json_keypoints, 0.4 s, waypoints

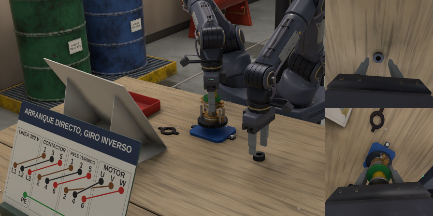R 466 137 107, 0 0 -100, -70 -71 0, 57. L 484 357 43, 0 0 -100, 97 22 0, 56. Base. Camera 1456 1233 759, -53 -74 -41, -79 60 -6
{"right": {"points": [465.9, 137.8, 227.3, 493.3, 164.7, 107.2, 438.8, 109.7, 107.4]}, "left": {"points": [484.4, 356.7, 163.1, 521.3, 365.2, 43.2, 447.6, 348.2, 43.1]}, "base": [0.0, 0.0, 0.000]}

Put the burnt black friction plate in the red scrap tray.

{"right": {"points": [464.5, 136.9, 202.9, 487.1, 159.2, 82.7, 441.4, 113.0, 83.1]}, "left": {"points": [484.0, 356.5, 163.4, 521.0, 365.0, 43.5, 447.3, 348.1, 43.4]}, "base": [0.0, -0.1, 0.000]}
